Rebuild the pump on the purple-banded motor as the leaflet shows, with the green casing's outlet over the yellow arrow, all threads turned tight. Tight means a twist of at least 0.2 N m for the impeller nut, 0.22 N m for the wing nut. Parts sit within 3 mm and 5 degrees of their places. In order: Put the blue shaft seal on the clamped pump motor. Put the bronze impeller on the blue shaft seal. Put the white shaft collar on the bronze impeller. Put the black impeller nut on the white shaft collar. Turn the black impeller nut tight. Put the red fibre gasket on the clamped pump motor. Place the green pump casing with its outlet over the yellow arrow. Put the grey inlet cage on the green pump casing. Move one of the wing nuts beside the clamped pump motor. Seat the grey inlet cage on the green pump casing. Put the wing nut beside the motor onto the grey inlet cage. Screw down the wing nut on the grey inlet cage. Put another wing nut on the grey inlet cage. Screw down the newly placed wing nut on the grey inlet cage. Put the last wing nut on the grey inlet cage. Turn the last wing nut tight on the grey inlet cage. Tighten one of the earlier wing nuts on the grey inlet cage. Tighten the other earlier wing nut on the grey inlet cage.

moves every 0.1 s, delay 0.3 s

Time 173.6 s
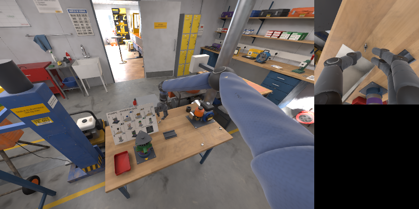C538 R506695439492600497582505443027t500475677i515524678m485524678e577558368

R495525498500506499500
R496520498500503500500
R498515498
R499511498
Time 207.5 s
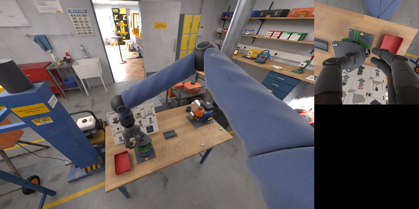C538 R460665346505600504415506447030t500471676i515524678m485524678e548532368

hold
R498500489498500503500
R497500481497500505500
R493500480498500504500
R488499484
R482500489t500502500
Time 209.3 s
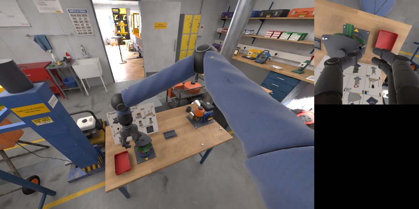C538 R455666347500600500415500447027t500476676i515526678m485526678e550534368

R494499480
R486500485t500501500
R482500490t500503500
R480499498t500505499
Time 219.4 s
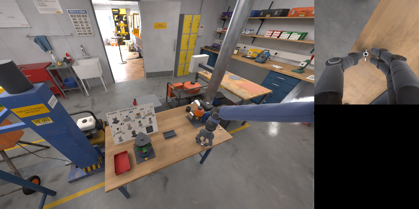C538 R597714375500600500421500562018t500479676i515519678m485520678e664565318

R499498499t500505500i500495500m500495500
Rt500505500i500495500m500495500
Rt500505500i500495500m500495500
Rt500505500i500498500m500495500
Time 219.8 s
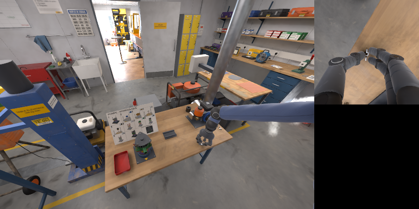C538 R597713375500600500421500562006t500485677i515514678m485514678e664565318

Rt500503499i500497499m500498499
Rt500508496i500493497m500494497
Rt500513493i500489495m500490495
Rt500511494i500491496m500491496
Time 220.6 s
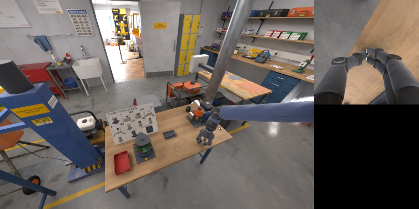C538 R597713375500600500421500562000t500490676i515509678m485511678e664565318

R499487500e501494499
R499487500e500494500
R499489499e501496499
R499492498e502497498
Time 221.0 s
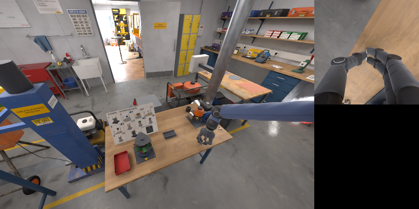C538 R597710375500600500421500562000t500489676i515509678m485511678e665563317

R500494499
hold
hold
hold
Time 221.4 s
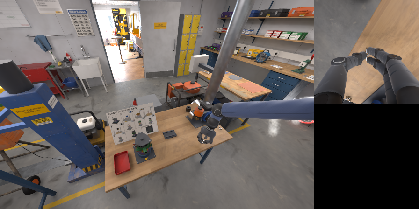C538 R597706375500600500421500562000t500489676i515509678m485511678e666561316

hold
R493490499500498500500
R485480499500495500500
R470473499500490499500
R457471499500485499500e483487522
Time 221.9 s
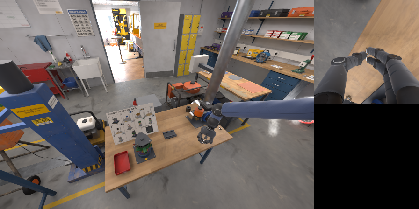C538 R597706375500600500421500561000t500489676i515509678m485511678e666560316

R447470500501482499500t500509496m500492496e476485528
R443472500500480499500i500494497e471486532
R441474500500479500500m500493497e467488533
R441475499500479500500t500508496e466487532
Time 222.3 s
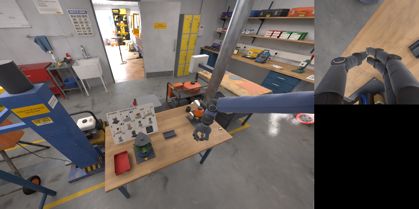C538 R585696375500600501413500550000t500489676i515509678m485511678e661556322

R441475499500479499500e462488533
R440476499500479499500e459486533
R439477499500479499500e456485532
R440476500501479499500e455486529
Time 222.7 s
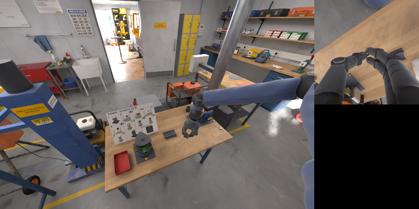C538 R558683375501600502401500517000t500489676i515509678m485511678e648549336

R440477499500479499500e453487527
R441477499500479499500e451485525
R440477500500479500500e451485522
R440477500500479500500e451485519
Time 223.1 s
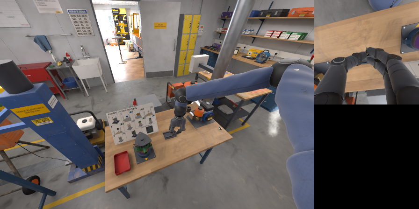C538 R532673374502600503401502485000t500489676i515509677m485511678e627542350

R440477500500479499500e447486518
R440477499500480499500e447484515
R439479499501479499500
R439482499501478499500
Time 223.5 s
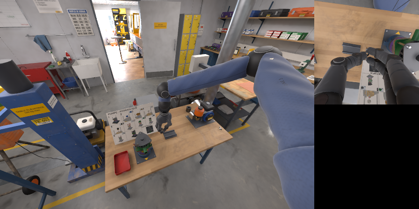C538 R507664375502600503411503454000t500489676i515509677m485511678e604534360

R439485500500479499500e443490508
R439490499500479499500e442492506
R445500499501481499500e446499504
R456509499501485500500t500509496m500492497
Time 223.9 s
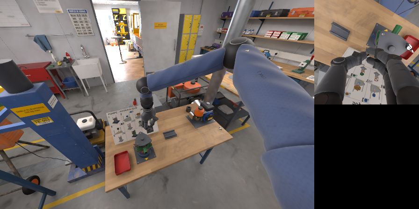C538 R481655374503600505430505428000t500489676i515509677m485511678e579528366

R475514499500491500500t500511495i500493497m500491496
R491514499500496500500t500512495i500491497m500490496
R498510499t500510495i500493497m500491496
Rt500508497i500494498m500493497
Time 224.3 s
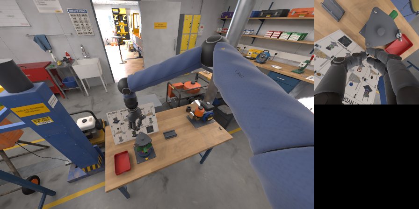C538 R460657374503600505451506413000t500489676i515509677m485511678e556526367

hold
hold
hold
hold
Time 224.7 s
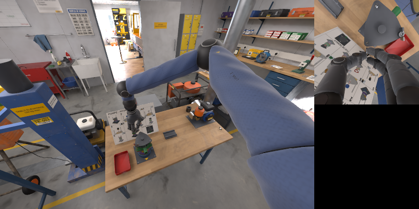C538 R458660374503600505453506412000t500489676i515509678m485510678e553529368

hold
hold
hold
R505500496
R510502493
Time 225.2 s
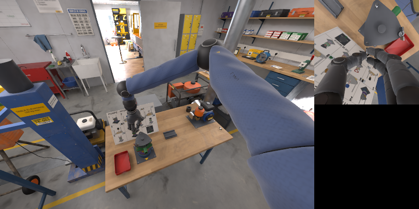C538 R458660374503600505453506412000t500489676i515509678m485510678e553529368

R513504492
R512504493
R507505495
R501506497500502500500
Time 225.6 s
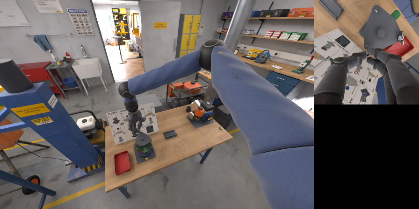C538 R462661373503600506453506412000t500489676i515509678m485510678e555530368

R499504499500509500500
R499501500500516500500e499505501
R499499499500519500500
R499499498500520499500t500509496m500492497
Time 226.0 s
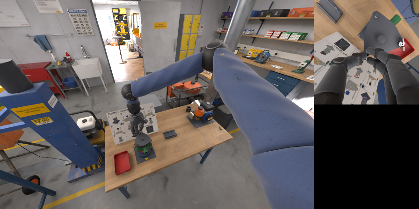C538 R464664371503600506450506414000t500489676i515510678m485510678e558532368

R499500498500521499500t500511495i500492497m500491496e495502500
R498499498501521500500t500512494i500491496m500490495e491489498
R497498499501520500500t500512494m500489495
R497498500500520500500t500513494i500490496m500488495
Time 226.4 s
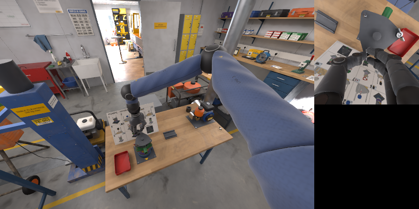C538 R464665371505600504427506432000t500489676i515510678m485511678e558534369

R498498501500520500500i500492496e500506501
R498498502500520500500
R499498502500520500500
R500498502500521500500e502498500
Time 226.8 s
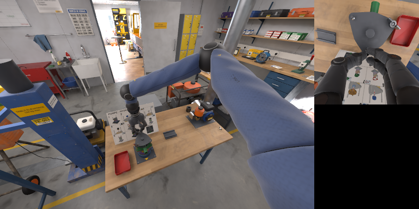C538 R464665371506600503410506457000t500490676i515508677m485511677e556532368

R501498500500521500500e497487498
R501498499501520500500
R499498498500520500500
R498498498500521500500
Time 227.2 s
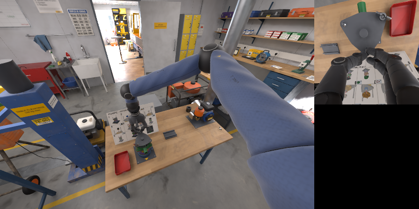C538 R464665372506600500401506487000t500490676i515509677m485511678e556534369

R497498498500520500500
R496499499500521500500e500506501
R497499500500526500500e496493499
R499500501500531500500e500495499
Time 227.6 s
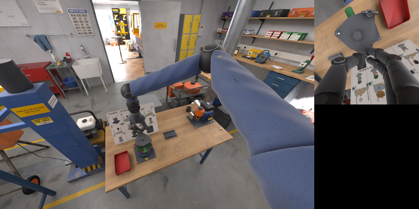C538 R464665371506600499402506518000t500490676i515509677m485511678e557534368

R499500501500534500500
R499501501500533500500
R499501501500520500500
hold
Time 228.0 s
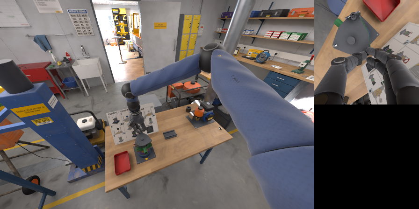C538 R464665372505600496417506556000t500490676i515509677m485511678e556533369

R498501500501501500500
hold
hold
Rt500510496i500494498m500491496
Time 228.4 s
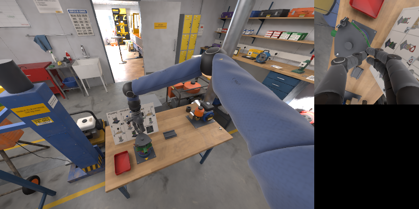C538 R464665372504600495434507575000t500490676i515508677m485510677e559537369

Rt500503499i500498500m500497499
Rt500499500i500501500m500501500
Rt500498500i500502500m500502500
Rt500497500i500504500m500504500
Rt500496500i500505500m500505500
Rt500487500i500513500m500512500
Rt500484500i500513500m500511500
Rt500485500i500510501
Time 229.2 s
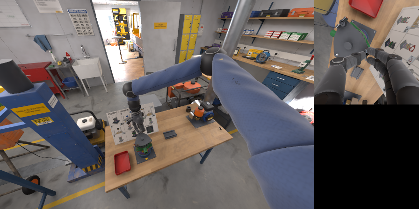C538 R464665372504600495434506575002t500487676i515510677m485512678e559537369

Rt500496501
Rt500501500
Rt500503500i500501500
Rt500502500
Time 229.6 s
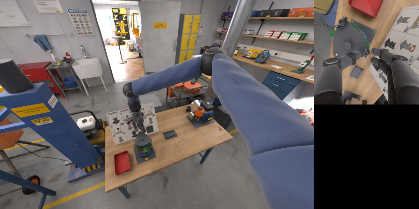C538 R464665372504600495434506575030t500471676i515523677m485524678e559537369

hold
hold
R490499497503500502500e497499500
R481500497505500504500
R479500501504500503500
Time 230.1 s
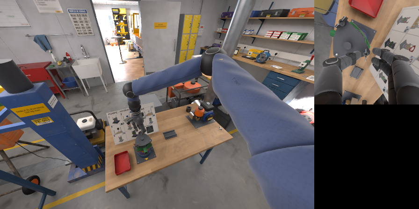C538 R464665372504600495434506575030t500473677i515525678m485525678e559537369

R481500507
R486499514
R493499518t500503499
R502499518t500504499
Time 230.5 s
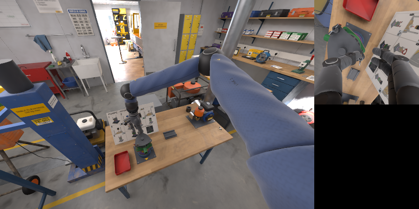C538 R458666373500600500433500575032t500471677i515525678m485525678e557537369

R510499515t500504499
R516499509t500503499e516499500
R519499502e517496499
R518500494
